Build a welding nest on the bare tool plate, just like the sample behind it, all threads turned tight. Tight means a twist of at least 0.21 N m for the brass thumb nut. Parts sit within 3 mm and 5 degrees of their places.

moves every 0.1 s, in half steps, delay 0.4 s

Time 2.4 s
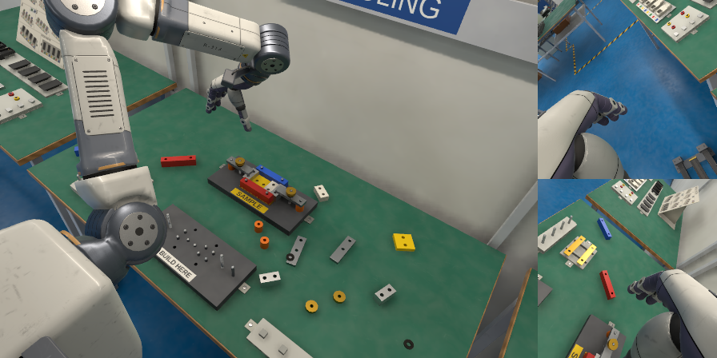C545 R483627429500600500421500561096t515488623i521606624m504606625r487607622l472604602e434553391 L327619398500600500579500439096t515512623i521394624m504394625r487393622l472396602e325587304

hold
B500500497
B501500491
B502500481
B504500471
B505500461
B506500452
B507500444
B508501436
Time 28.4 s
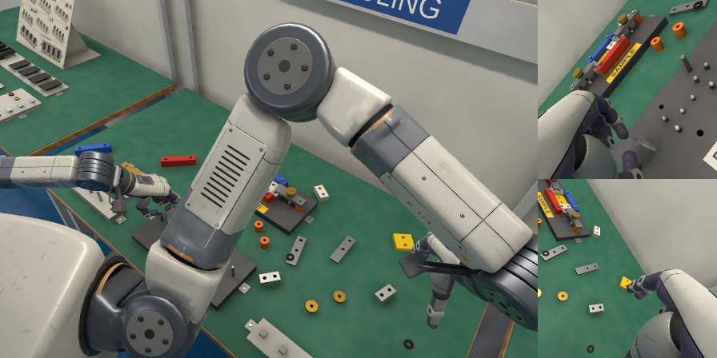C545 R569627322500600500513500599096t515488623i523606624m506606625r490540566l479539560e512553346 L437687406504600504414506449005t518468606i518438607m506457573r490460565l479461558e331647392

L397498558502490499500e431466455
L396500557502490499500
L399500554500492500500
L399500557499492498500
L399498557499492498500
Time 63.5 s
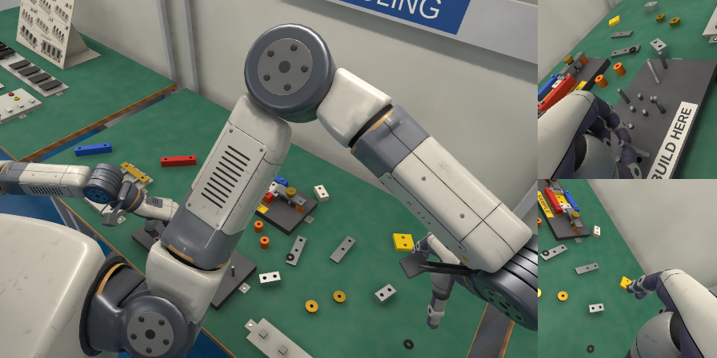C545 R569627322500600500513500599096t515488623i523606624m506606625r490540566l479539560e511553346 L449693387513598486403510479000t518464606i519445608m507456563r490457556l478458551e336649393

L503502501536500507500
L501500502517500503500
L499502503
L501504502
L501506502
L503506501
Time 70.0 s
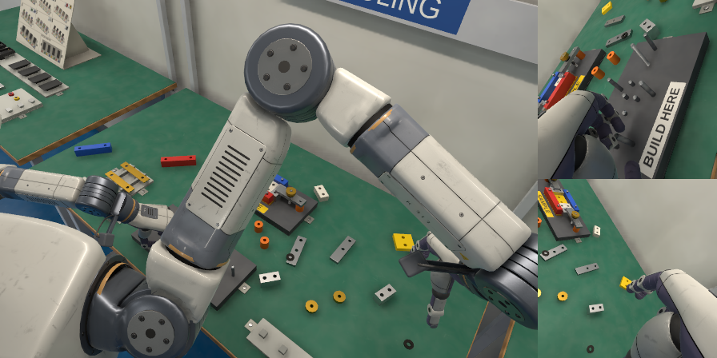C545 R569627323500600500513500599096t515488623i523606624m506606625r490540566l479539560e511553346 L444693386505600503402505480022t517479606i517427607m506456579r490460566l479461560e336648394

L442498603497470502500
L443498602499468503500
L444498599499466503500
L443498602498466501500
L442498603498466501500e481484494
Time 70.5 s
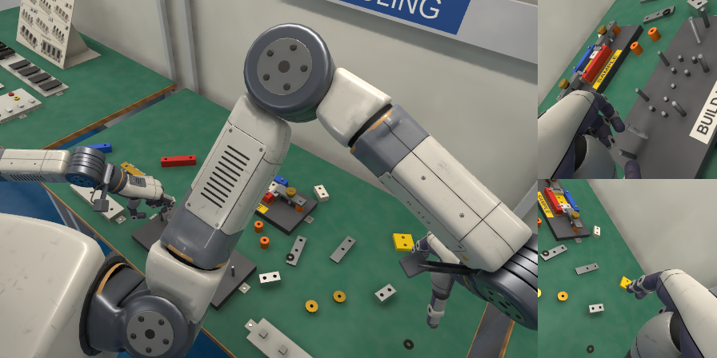C545 R569627323500600500513500599096t515488623i523606624m506606625r490540566l479539560e511553346 L432687408503600502408503461022t517479606i517427607m506456574r490460566l479461560e326640392

L443500602498468501500e486484497
L442496603498470501500
L443498602498472501500
L446496598501474502500
L451504587501480502500
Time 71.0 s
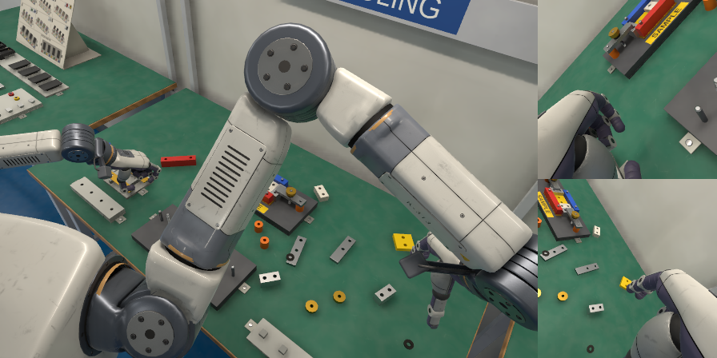C545 R569627322500600500513500599096t515488623i523606624m506606625r490540566l479539560e511553346 L420687430501600501421501439022t517479606i517427607m506456574r490460566l479461560e321638390

L461516568500486500500
L476520543500492500500
L489512520
L497504507
hold
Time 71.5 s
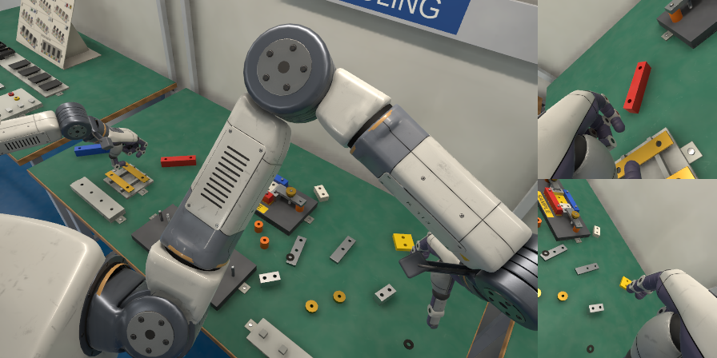C545 R569627322500600500513500599096t515488623i523606624m506606625r490540566l479539560e511553346 L406687455500600500436500423022t517479606i517427607m506456574r490460566l479461560e321636391

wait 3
Lt500501502i500498503m500500501
Lt500505509i500492511m499499512
Lt502516516i501480516m498487533
Lt501526516i505473513m499457547
Lt498527508i505478505m501443537
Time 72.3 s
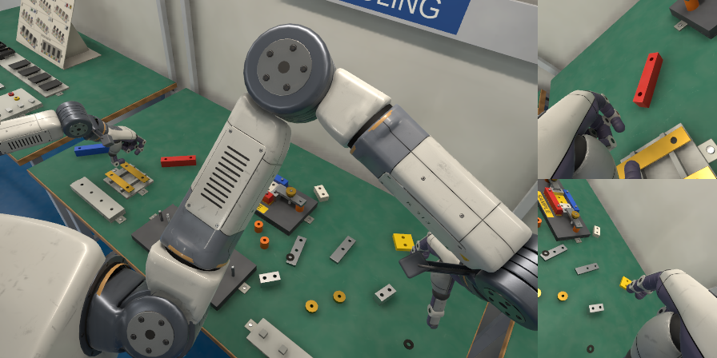C545 R569627322500600500513500599096t515488623i523606624m506606625r490540566l479539560e511553346 L404689458500600500438500422022t517479606i517427607m506456574r490460566l479461560e321637391

Lt498516501i506489500m502453517
Lt498507498m502474501
hold
hold
Lm500499500
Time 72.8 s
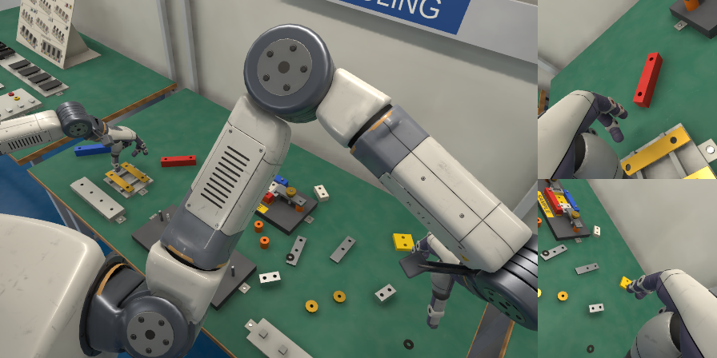C545 R569627322500600500513500599096t515488623i523606624m506606625r490540566l479539560e511553346 L404689458500600500438500422090t517508624i521396625m505409626r490460566l479461560e321637391

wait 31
L500504500t499487501i500508501m500509500
L500506500t499483501i500512501m500512500
L500510500t500485501i500513500m500512500
L500510500t500487500i500511500m500512500
L500510500t500485500i500511500m500512500
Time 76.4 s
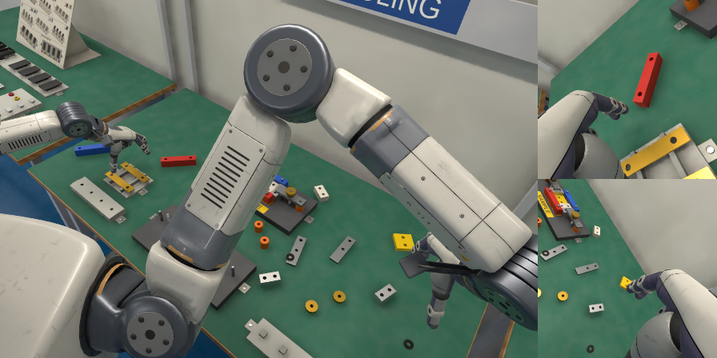C545 R569627322500600500513500599096t515488623i523606624m506606625r490540566l479539560e511553346 L404689458500600500438500422096t516511623i523395625m507394625r490460566l479461560e321637391

L500510500t500486500i500512500m500512500
L500510500t500488500i500511500m500512500
L500510500t500492500i500512500m500512500
L500510500t500499500i500505500m500511500
L502510499t500498500i500505500m500505500
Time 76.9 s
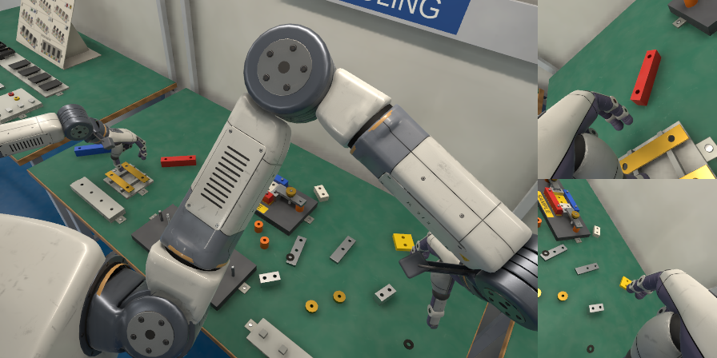C545 R569627322500600500513500599096t515488623i523606624m506606625r490540566l479539560e511553346 L404691458500600500438500422052t515484624i523417626m507416625r490460566l479461560e322638391

L502510499i500502500m500501500
L500510500t501493499i500504499m500501499r500500498l500499498
L500510500t500499500i500501500m500502500r500499500l501500500
L500510500t500495499i500503499m500504499r500500499l500500499e501496502
L502510499t500502500i500500501m500500501r500500501l500500501
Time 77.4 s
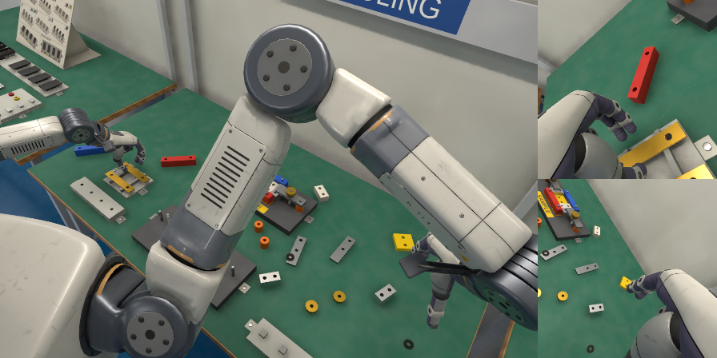C545 R569627322500600500513500599096t515488623i523606624m506606625r490540566l479539560e511553346 L404694458500600500438500422034t515478624i523428626m507429625r490460566l479461560e322639391

L500510500m500499500
L500510500i500499500
L500510500
L500512500
L500514500
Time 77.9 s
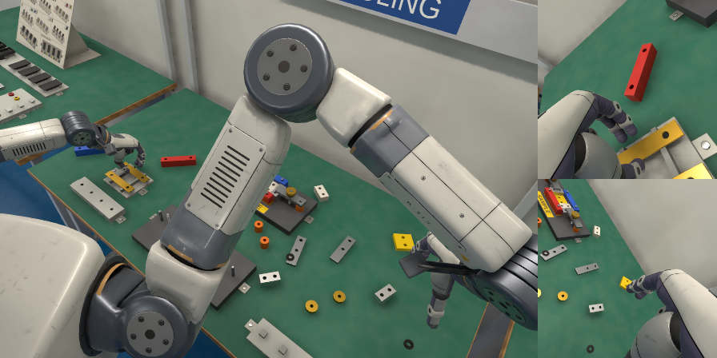C545 R569627322500600500513500599096t515488623i523606624m506606625r490540566l479539560e511553346 L405696458500600500438500422029t515474624i523430626m507431625r490460566l478461559e322639391

L500514500
L500512500
L500508500
hold
hold
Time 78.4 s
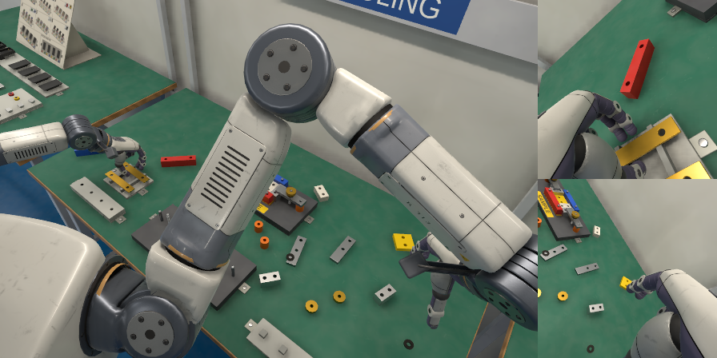C545 R569627322500600500513500599096t515488623i523606624m506606625r490540566l479539560e511553346 L405699458500600500438500422030t515476624i523430625m507430625r490460566l478461559e323641391

L499502498t500496500i500504500m500504500
L499504498
Lm500504500
L500502500t500497500i500504500m500504500
Lt500497500i500504500m500504500
Li500504500m500505500
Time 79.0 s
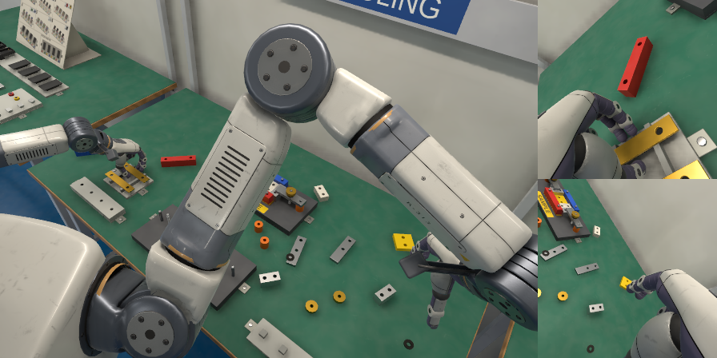C545 R569627322500600500513500599096t515488623i523606624m506606625r490540566l479539560e511553346 L404701458500600500438500422027t515474624i523432625m507432625r490460566l478461559e323641390

Lt499500500i500499500m499500500
L502498499t500495499i500501500m500501499r500500499l500500499
L505478497t501490497i500503499m500503498r500500497l501500497
L514458488t501489497i499505498m500505498
L536446468r500500497l501499497
L559450445499500503500i499506498m499506498r500500497l501500498
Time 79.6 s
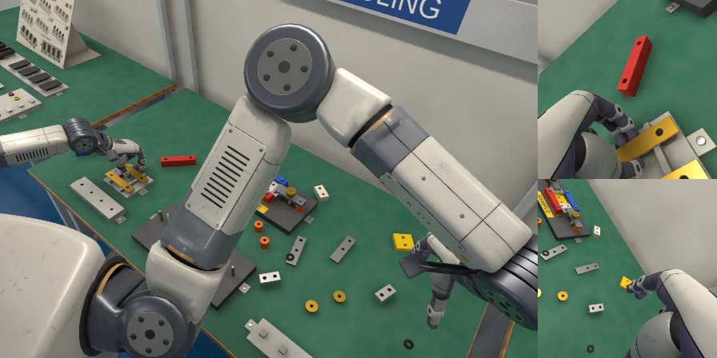C545 R569627322500600500513500599096t515488623i523606624m506606625r490540566l479539560e511553346 L404701457500600500438500422020t515472624i524436625m506436625r490460566l478461559e323641390

L578464427l500500498
L584480421r500500497l500500498e533500516
L586490417e541504518
L587490419t501490497r500499497l500499498e548510518
L587492419e558512518
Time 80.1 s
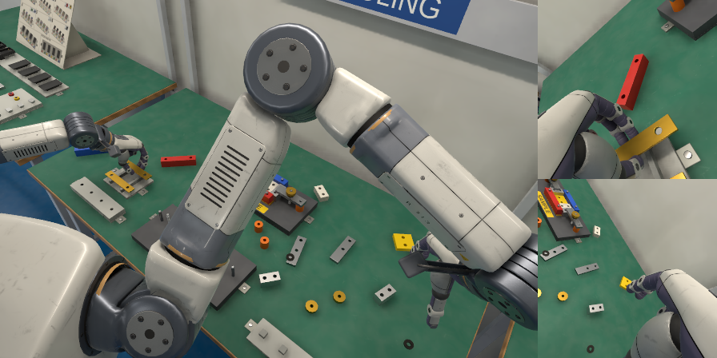C545 R569627322500600500513500599096t515488623i523606624m506606625r490540566l479539560e511553346 L413691450499600500438500422018t515469624i523437625m506437625r490460561l479460555e325639392

L589494417e566512518
L588494416r499499498l500499498e573510518
L588492416
L586492417
L587492419r500498499
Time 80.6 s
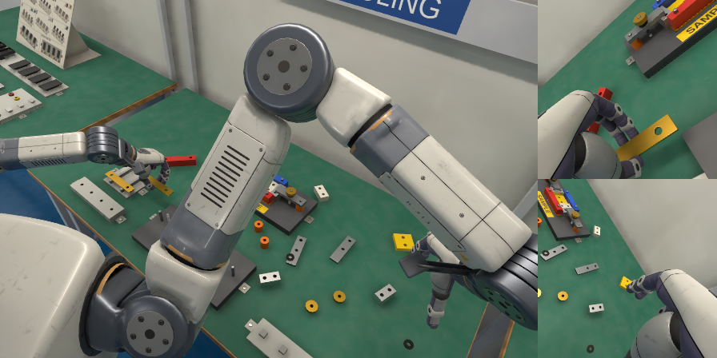C545 R569627322500600500513500599096t515488623i523606624m506606625r490540566l479539560e511553346 L432689432499600500438499422018t515470624i523437625m506437625r491459558l479459553e335641396

L587496419
L582498422e592506500
L569508434
L551512453
L525512476
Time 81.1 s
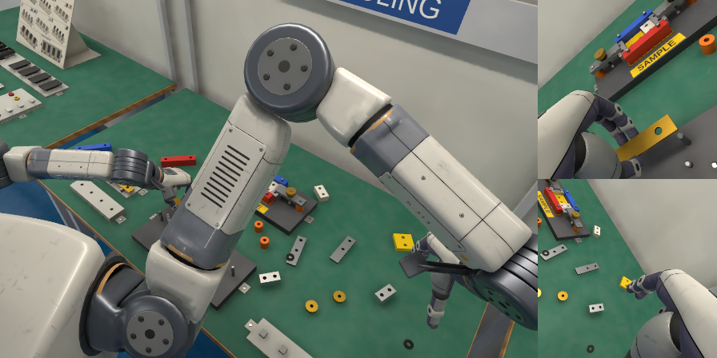C545 R569627322500600500513500599096t515488623i523606624m506606625r490540566l479539560e511553346 L455687409499600500438499422018t515470624i523437625m506437625r490458556l478458551e359645399

L509504492
hold
hold
hold
L501500497501506497500
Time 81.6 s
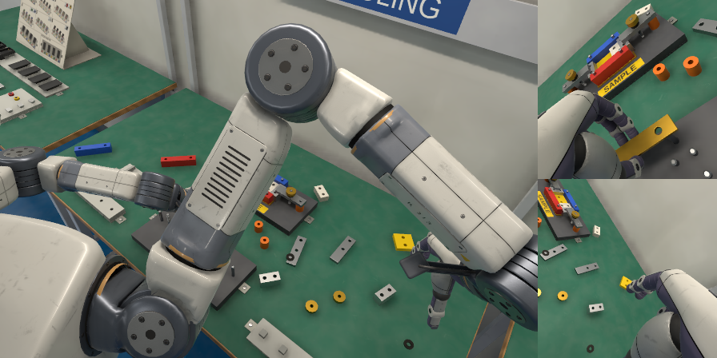C545 R569627322500600500513500599096t515488623i523606624m506606625r490540566l479539560e511553346 L468689397499600500438499422018t515470624i523437625m506437625r490457556l478458551e371646398

L502502496501508497500
L501504497501508497500
L502506499t500490497i499505499
L500510500
L500512500
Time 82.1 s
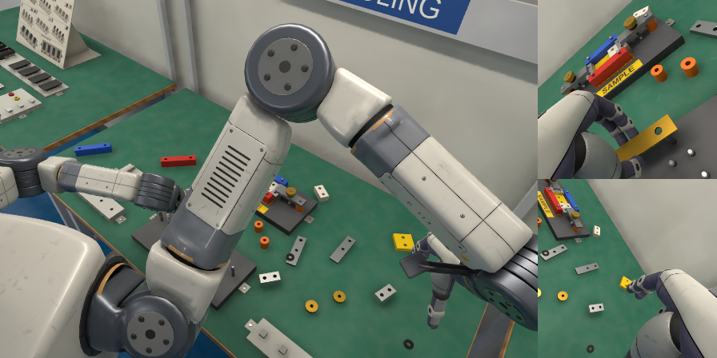C545 R569627322500600500513500599096t515488623i523606624m506606625r490540566l479539560e511553346 L468689397500600500436500423018t515470624i523437625m506437625r490457556l478458551e371646398

L500512500
L500510500
hold
L500504500
hold
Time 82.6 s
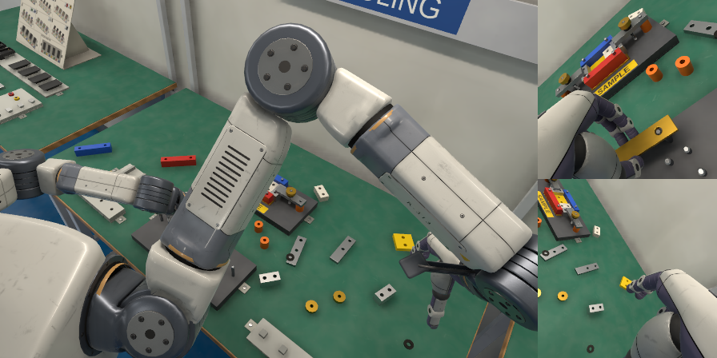C545 R569627322500600500513500599096t515488623i523606624m506606625r490540566l479539560e511553346 L468691396501600500434500425018t515470624i523437625m506437625r490457556l478458551e370648398

hold
hold
L499500498500506500500
L496500498500512500500
hold
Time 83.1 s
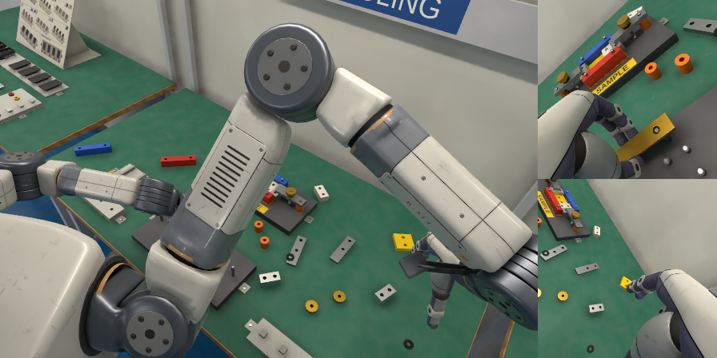C545 R569627322500600500513500599096t515488623i523606624m506606625r490540566l479539560e511553346 L468692397501600500434501425018t515470624i523437625m506437625r490457556l478458551e370649397

L497498499500502500500
L501498502500492500500
L502498503500484500500
L505500504500482500500
L505500504500486500500
L506500501
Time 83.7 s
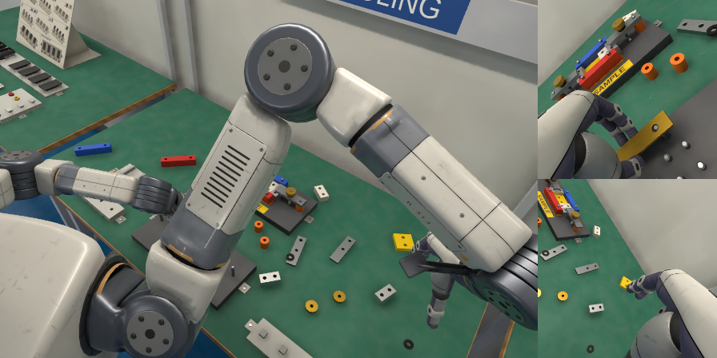C545 R569627323500600500513500599096t515488623i523606624m506606625r490540566l479539560e511553346 L468692396501600500431501428018t515469623i523436625m506437625r490457556l478458551e368648398

L503500498500500500500
L499500496500508500500
L498500497500514500500
hold
L499500498500502500500
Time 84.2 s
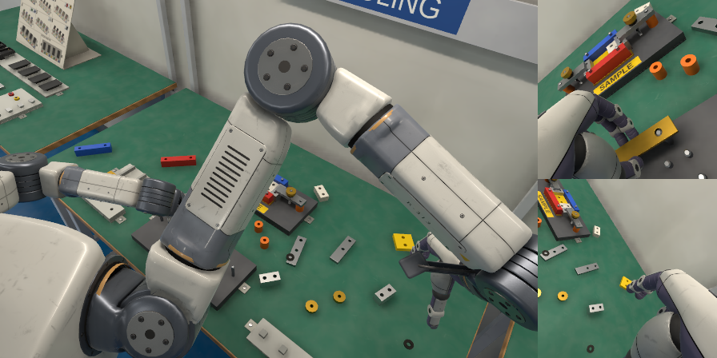C545 R569627322500600500513500599096t515488623i523606624m506606625r490540566l479539560e511553346 L469692397501600500439500421018t514470624i523437625m506437625r490457556l478458551e371649397

hold
hold
hold
hold
hold
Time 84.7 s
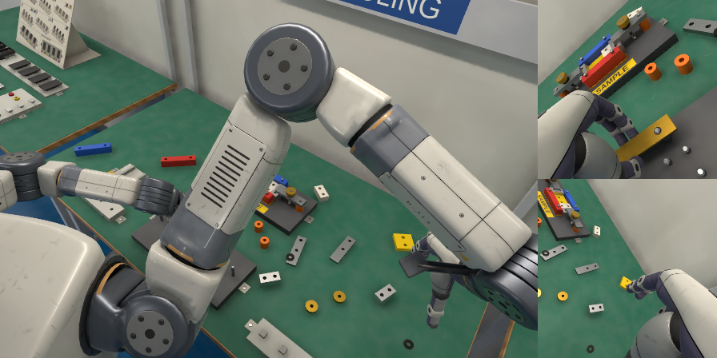C545 R569627323500600500513500599096t515488623i523606624m506606625r490540566l479539560e511553346 L468692397501600500434501424018t515470623i523437625m506437625r490457556l478458551e370649397

L499500498
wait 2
L499514498e500500500
L500530500
L500538500
L500534500
L500520500
hold
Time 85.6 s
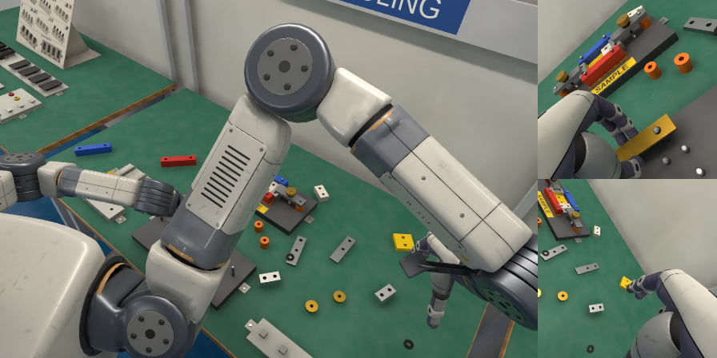C545 R569627323500600500513500599096t515488623i523606624m506606625r490540566l479539560e511553346 L468694396501600500435501424018t515469623i523436625m506437625r490457556l478458551e370649397

hold
hold
R505504521500504500500 L500504500t500495499i500503499m500503499
R507508546500508500500 L500502500t500499500i500499500m500500501
R513514576500514500500 Lt500502500i500498500m500498500
R515516594500520500500 L501496502t500504500i500496500m500496500
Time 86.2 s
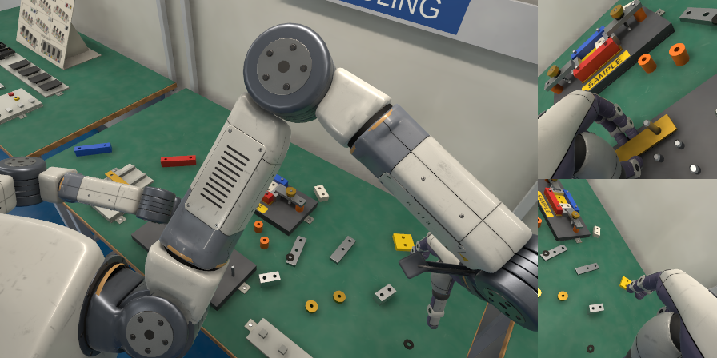C545 R569627322500600500513500599096t515488623i523606624m506606625r490540566l479539560e511553346 L468699396501600500435501424017t515470623i523437625m506437625r490457556l478458551e369652396

R518518604500528500500 L499478503t500504500m500496500
R518520609500532500500 L493452505i500497500m500496500r500501501l500500501
R517520610500534500500e449534559 L475432517i500498500m500497500r500502504l500501504
R517518610502536499500 L454424532t500502500l501503504
R516518605501538497500 L429440549r500501507l501502505e429456517
